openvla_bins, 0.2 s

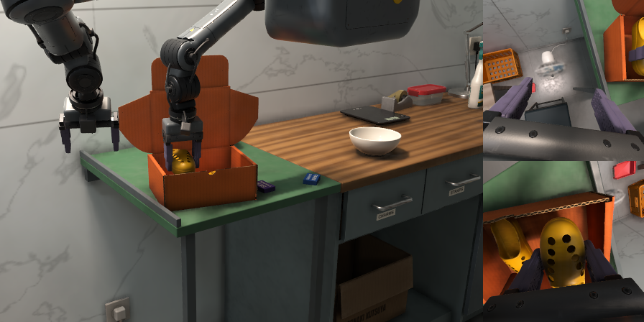R -154 7 1489, -5 91 41, -93 11 -34, 62. L -338 -37 1293, -10 69 72, 98 -4 18, 94. Base. Camera 587, 1 -95 -32

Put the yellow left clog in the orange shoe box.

128 154 138 128 128 128 144 128 128 128 128 128 128 255 128 128 128
